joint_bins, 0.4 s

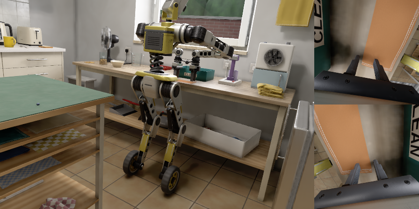R joints 69 28 -91 102 72 -84 -16, 383 -74 800, -5 0 -100, 100 2 -5, 40. L joints 71 30 -95 103 74 -81 -14, 380 84 800, -5 -1 -100, -100 -2 5, 41. Torso joints 397. Base. Camera -1403 -869 1121, 81 51 -28, 55 -83 8

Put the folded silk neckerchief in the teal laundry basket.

126 127 127 126 126 130 127 92 126 127 127 126 126 130 127 95 128 128 128 128
